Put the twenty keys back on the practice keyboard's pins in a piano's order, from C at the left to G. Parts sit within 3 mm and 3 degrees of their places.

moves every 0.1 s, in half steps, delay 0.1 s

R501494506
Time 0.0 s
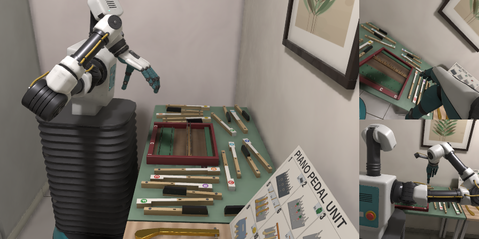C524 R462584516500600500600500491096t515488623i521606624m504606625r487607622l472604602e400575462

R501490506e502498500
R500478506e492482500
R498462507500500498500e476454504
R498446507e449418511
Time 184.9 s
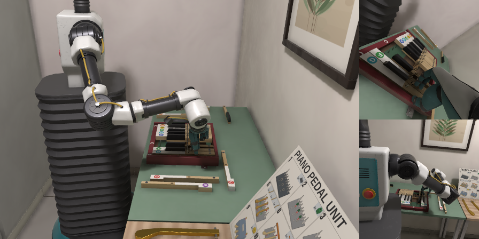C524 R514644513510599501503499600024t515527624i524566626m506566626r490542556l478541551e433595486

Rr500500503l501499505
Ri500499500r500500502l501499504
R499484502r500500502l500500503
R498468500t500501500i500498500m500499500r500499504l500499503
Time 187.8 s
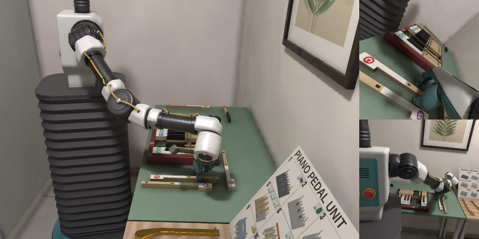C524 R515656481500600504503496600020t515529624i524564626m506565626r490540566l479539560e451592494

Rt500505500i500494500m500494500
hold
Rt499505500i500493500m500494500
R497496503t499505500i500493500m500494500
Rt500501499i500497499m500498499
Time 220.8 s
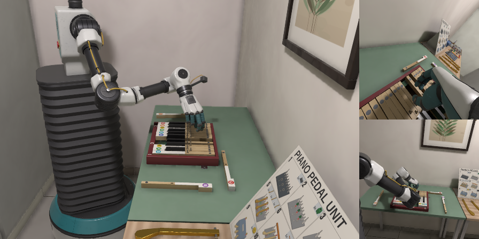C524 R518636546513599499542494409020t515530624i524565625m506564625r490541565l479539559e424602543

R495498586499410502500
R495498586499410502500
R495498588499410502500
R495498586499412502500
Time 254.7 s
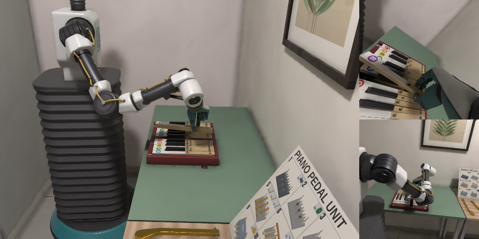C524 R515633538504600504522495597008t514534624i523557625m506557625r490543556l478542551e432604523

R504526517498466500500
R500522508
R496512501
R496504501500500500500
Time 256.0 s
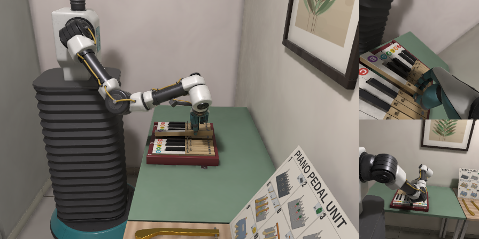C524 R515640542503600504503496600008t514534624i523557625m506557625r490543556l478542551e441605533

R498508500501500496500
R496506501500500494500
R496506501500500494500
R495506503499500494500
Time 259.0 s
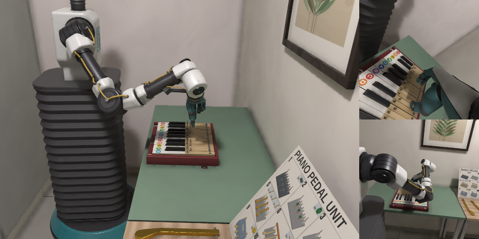C524 R511624537508600503503497600051t515514624i523580625m506580625r490540565l479540559e436600522

R465486459496500509500
R471494468496500507500
R481498482
R490496494
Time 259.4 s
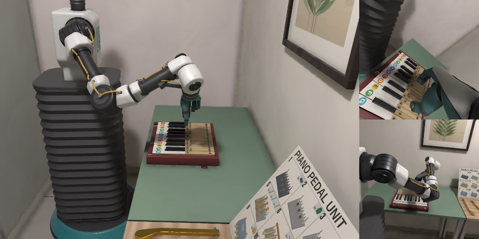C524 R504620528501600500503500600051t515514624i523580625m506580625r490540566l479540559e432595515

hold
R498496500
hold
hold
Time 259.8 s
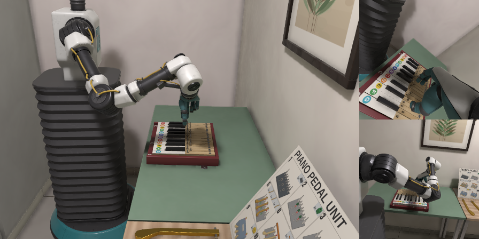C524 R503620527501600500503500600051t515514624i523580625m506580625r490540566l479540559e431595514

hold
hold
hold
hold
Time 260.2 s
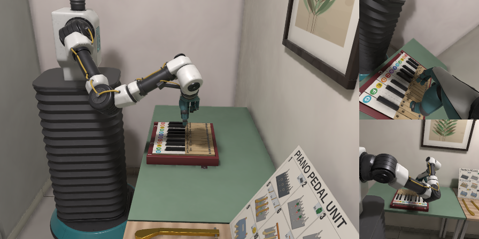C524 R503620527501600500503500600051t515514624i523580625m506580625r490540566l479540559e431595514

hold
hold
hold
hold
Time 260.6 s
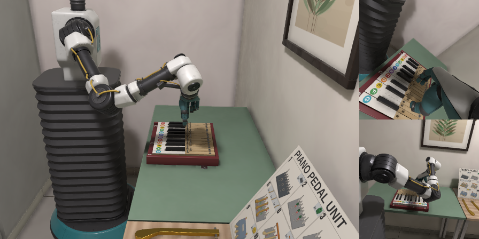C524 R503620527501600500503500600051t515514624i523580625m506580625r490540566l479540559e431595514

done
